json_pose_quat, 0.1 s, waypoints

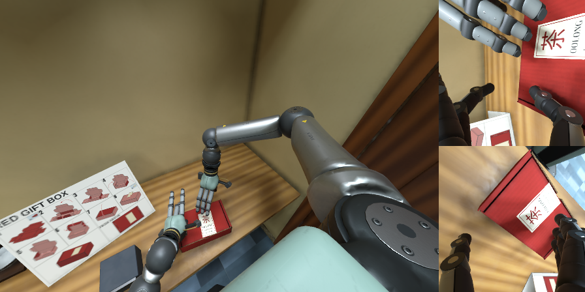R 465 -197 900, -21 20 -96, -59 75 29, 126, tips 0 -75 145, 23 73 147, 0 72 147, -23 73 147. L 457 -67 905, 65 -42 -63, -65 13 -75, 55, tips 0 37 145, 23 -102 129, 0 -35 147, -23 -101 131. Base. Camera 127 -45 1549, 64 -39 -66, -52 -86 0
{"right": {"position": [0.465, -0.197, 0.900], "rotation": [0.065, 0.324, -0.934, -0.132], "gripper": 0.126, "thumb": [0.000, -0.075, 0.145], "index": [0.023, 0.073, 0.147], "middle": [0.000, 0.072, 0.147], "ring": [-0.023, 0.073, 0.147]}, "left": {"position": [0.457, -0.067, 0.905], "rotation": [0.158, -0.526, 0.734, -0.398], "gripper": 0.055, "thumb": [0.000, 0.037, 0.145], "index": [0.023, -0.102, 0.129], "middle": [0.000, -0.035, 0.147], "ring": [-0.023, -0.101, 0.131]}, "base": [0.000, 0.000, 0.000]}

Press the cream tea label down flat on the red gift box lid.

{"right": {"position": [0.443, -0.213, 0.904], "rotation": [0.035, 0.149, -0.980, -0.124], "middle": [0.000, 0.073, 0.147]}, "left": {"position": [0.456, -0.067, 0.905], "rotation": [0.157, -0.525, 0.734, -0.401], "index": [0.023, -0.101, 0.130], "ring": [-0.023, -0.103, 0.128]}}
